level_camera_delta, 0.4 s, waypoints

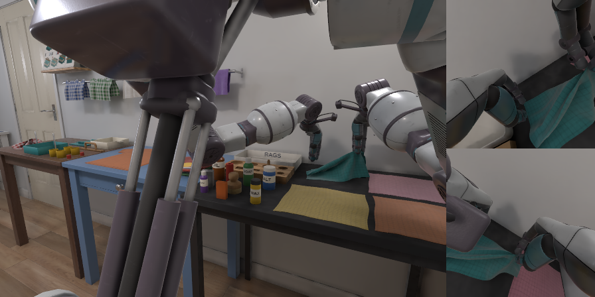R 536 210 938, 3 100 3, 47 -4 88, 0, tips 22 51 152, 31 68 154, 6 63 153. L 401 264 1040, 0 100 0, -47 0 -89, 15, tips 20 -40 153, 30 -76 155, 6 -75 154. Base. Camera 1120, 0 21 98, 100 1 0

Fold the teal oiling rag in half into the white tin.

R500500500t503526489i498482492m500496497 L510542497501500500501t501499500i500500499m500501500 B500500500
